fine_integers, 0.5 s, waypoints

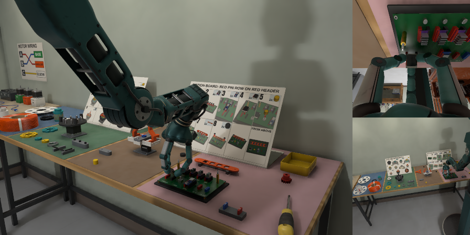R 497 23 41, -35 3 -94, -55 -81 18, 20, tips 0 -21 152, 19 11 152, -10 6 148. Base. Camera -184 -436 414, 82 52 -24, 53 -85 -2
49658,2260,4052,28683,-9262,-5384,1956,0,-2079,15183,1870,1079,15188,-1027,593,14841,0,0,0

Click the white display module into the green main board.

49097,2300,4154,29851,-9656,-133,431,0,-875,14678,442,-86,14359,-840,531,14766,4,0,1
